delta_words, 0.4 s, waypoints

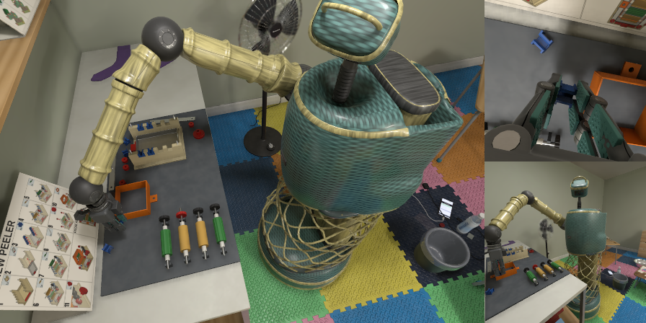R -479 919 413, -1 100 -1, -13 1 99, 23. Base. Camera 1012, -3 81 59, 100 4 0

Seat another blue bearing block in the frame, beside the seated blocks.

R right 18 up 22 away 150 ccw 2 tipright 1 close 11 B500500500
